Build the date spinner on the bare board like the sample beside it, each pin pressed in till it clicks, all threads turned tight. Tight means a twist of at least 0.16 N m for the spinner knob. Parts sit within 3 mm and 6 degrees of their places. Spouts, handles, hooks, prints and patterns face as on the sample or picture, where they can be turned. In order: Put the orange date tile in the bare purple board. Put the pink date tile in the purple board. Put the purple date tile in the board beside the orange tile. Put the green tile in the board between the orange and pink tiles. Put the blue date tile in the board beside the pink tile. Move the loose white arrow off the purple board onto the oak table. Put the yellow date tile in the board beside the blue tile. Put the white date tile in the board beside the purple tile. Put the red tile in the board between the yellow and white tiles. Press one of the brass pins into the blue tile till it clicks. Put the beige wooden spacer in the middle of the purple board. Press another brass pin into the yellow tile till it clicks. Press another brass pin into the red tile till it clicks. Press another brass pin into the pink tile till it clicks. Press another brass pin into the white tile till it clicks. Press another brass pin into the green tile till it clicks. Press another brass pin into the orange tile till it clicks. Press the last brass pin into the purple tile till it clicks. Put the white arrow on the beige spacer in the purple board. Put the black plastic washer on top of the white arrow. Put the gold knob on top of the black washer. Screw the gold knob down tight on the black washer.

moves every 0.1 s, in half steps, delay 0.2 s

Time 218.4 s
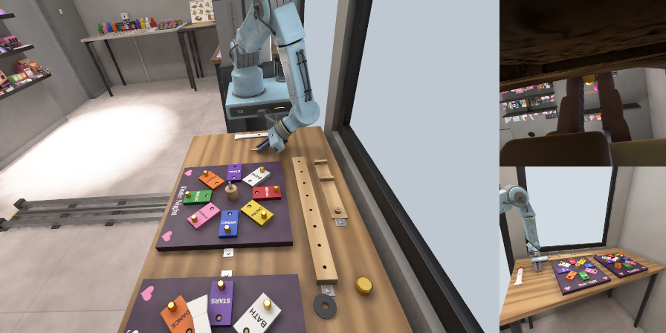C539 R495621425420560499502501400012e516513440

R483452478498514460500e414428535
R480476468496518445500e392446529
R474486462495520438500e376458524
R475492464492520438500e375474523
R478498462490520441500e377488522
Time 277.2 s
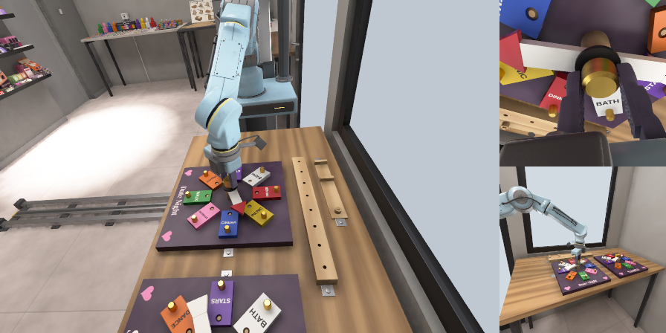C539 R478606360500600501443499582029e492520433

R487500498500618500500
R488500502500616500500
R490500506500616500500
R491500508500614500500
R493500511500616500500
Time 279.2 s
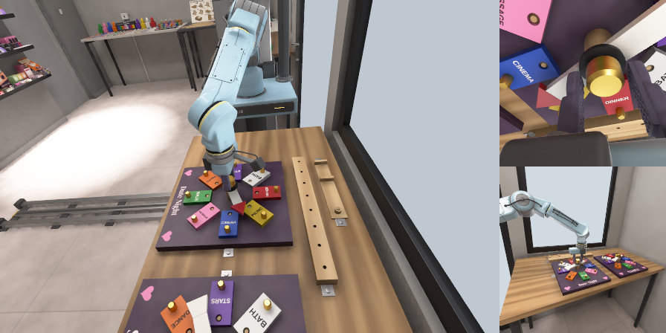C539 R476606359500600500505500600038e496524431

R517500509500384500500
R512500514500386500500
R510500517500386500500
R507500517500386500500
R503500517501386502500
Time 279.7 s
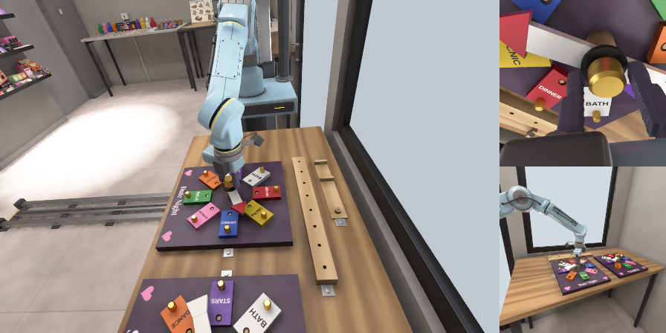C539 R480606361500600501408500539038e488518434

R499500519500386500500
R495498519500382500500
R489500518500384500500
R489500513500390500500
R485500511500392500500
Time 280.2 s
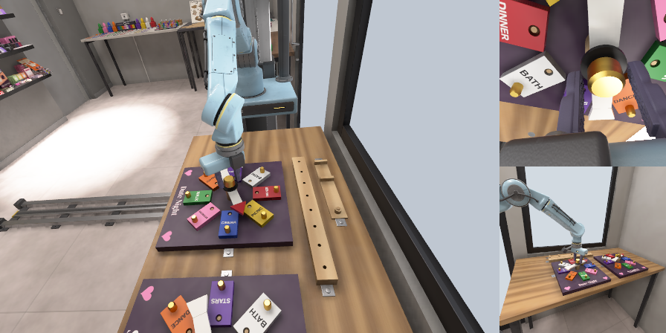C539 R480606366500600501417500444038e481514436

R483500507500390500500
R481502504500392500500
R482500501500396500500
R485500497500396500500
R484500493500400500500
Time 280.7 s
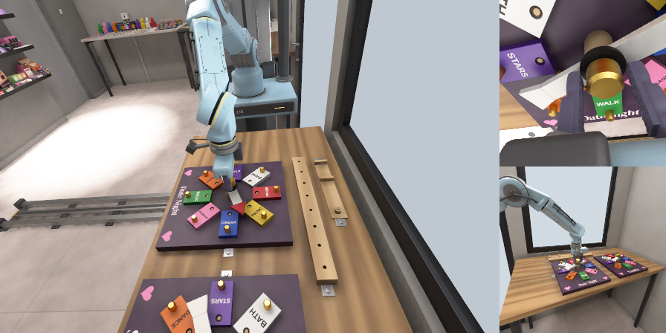C539 R475606368499600501518501402038e468514438

R488500495500424500500
R495500498500470500500
hold
hold
R502500499502500499488
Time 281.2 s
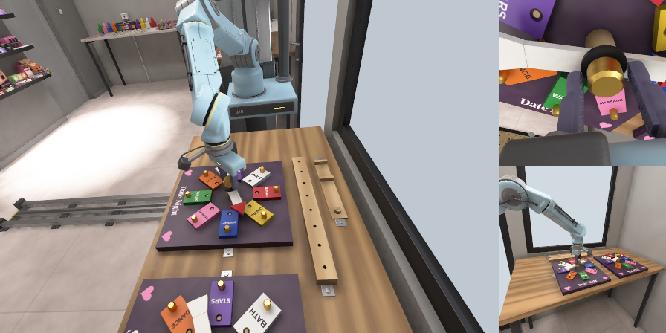C539 R473606367499600500565501424038e464516438

hold
R502500496499500498481
R502500496
R502500499500508500500
R504500500500544500500
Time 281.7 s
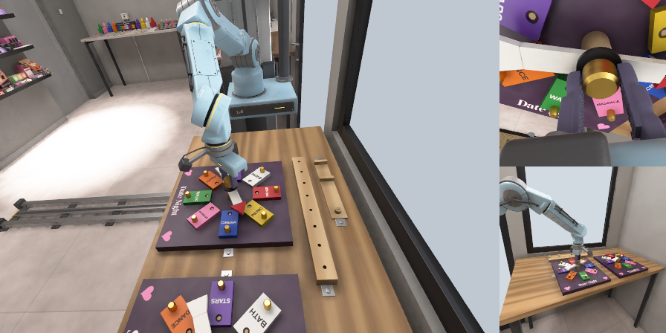C539 R473606366500600500565500424029e464517438

R508500502500582500500
R513500502500600500500
R513500499500604500500
R512500498500610500500
R513500495500610500500
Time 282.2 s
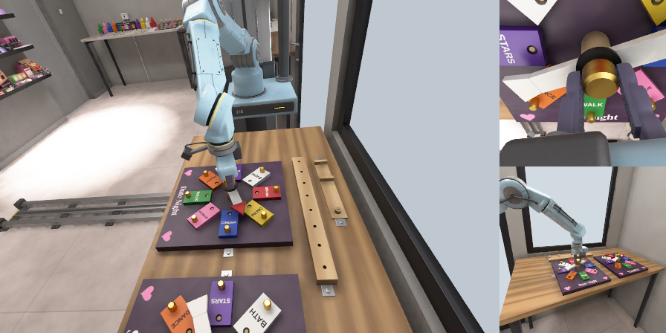C539 R476606367500600501499501400029e470515438

R512500493500612500500
R511500491500612500500
R509500488502612499500
R506500487502614499500
R504500486502616499500
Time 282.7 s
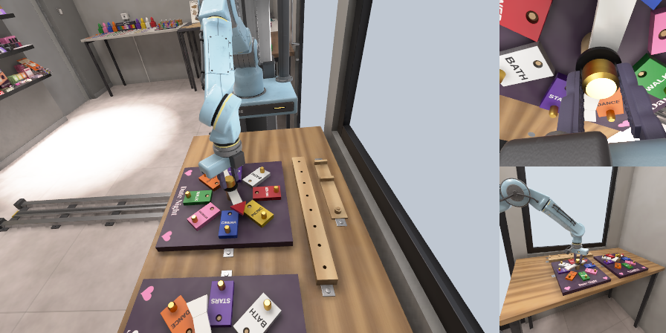C539 R479606365500600500418500443029e479514436

R501500486502614499500
R499500487502614499500
R496500489500614500500
R494500490500618500500
R492500491500616500500
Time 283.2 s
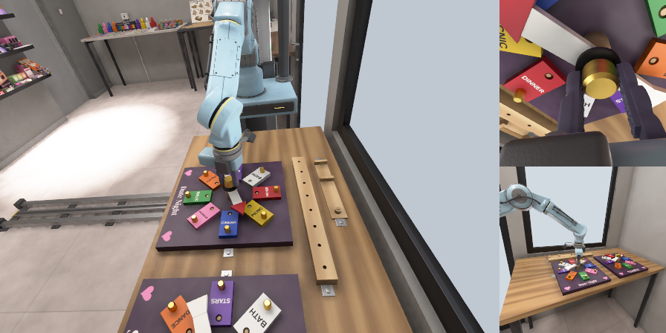C539 R478606361500600501418500557029e490519433

R490500494500614500500
R489500497500614500500
R490500499500616500500
R489500501500616500500
R491500505500618500500
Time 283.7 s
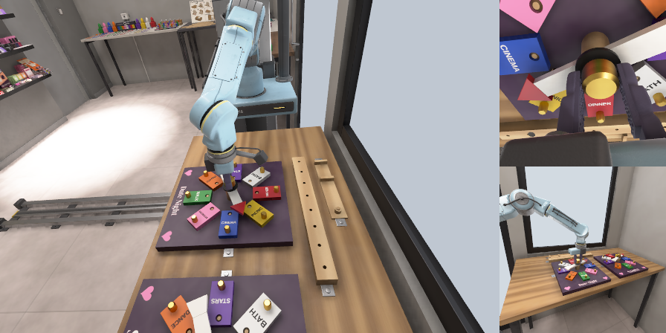C539 R475606360500600501514499599029e496523432

R492500507500616500500
R495500507499618498500
R497500511499616498500
R500500509500598500500
R502500503500554500500
